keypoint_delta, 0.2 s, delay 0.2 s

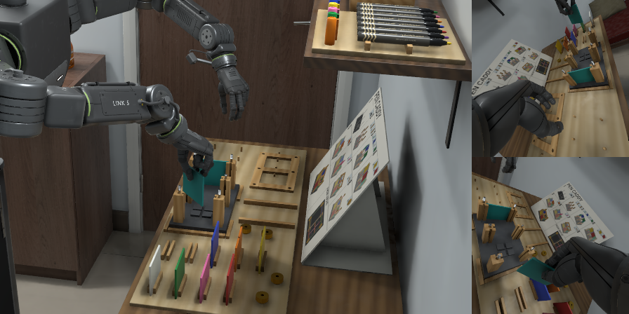R -58 685 1303, 1 100 1, 91 -1 41, 0, tips 12 31 104, 19 42 105, 5 45 104, -8 35 48, -18 35 44. L 11 707 1691, 0 100 0, -52 0 85, 32, tips 13 -17 104, 20 -61 105, 5 -62 106, -9 -34 55, -18 -32 50. Base. Camera 868, 2 44 90, 100 -4 0

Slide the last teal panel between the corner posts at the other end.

R505500540511500499490499510t502509497i500499499m499497499r500501499l500500500 L500500500t500500500i500501500m500500500r500500499l500500500 B500500500
